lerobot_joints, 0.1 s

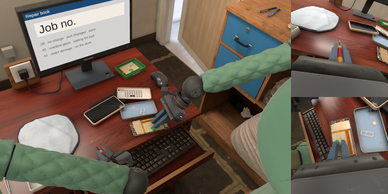R joints 80 64 -113 121 90 -26 -31, 607 -194 21, 15 66 -74, 97 -22 0, 13. L joints 80 23 -131 127 -2 -106 -51, 595 46 20, 92 10 -38, 10 -99 0, 13. Torso joints 663. Base. Camera 95 211 824, 58 -40 -71, -53 -85 4
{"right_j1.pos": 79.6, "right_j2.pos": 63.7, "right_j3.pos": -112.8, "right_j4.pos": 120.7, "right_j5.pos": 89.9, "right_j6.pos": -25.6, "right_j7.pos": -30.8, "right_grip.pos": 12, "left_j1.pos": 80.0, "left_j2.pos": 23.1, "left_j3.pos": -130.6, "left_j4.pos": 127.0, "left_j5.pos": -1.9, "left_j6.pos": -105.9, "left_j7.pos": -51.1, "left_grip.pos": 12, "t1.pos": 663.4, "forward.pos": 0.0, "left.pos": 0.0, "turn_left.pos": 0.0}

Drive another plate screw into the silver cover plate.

{"right_j1.pos": 79.5, "right_j2.pos": 63.4, "right_j3.pos": -113.0, "right_j4.pos": 120.5, "right_j5.pos": 89.4, "right_j6.pos": -25.7, "right_j7.pos": -30.3, "right_grip.pos": 12, "left_j1.pos": 78.5, "left_j2.pos": 24.3, "left_j3.pos": -128.8, "left_j4.pos": 127.0, "left_j5.pos": -3.3, "left_j6.pos": -105.7, "left_j7.pos": -53.3, "left_grip.pos": 0, "t1.pos": 662.2, "forward.pos": -0.1, "left.pos": 0.0, "turn_left.pos": 0.0}
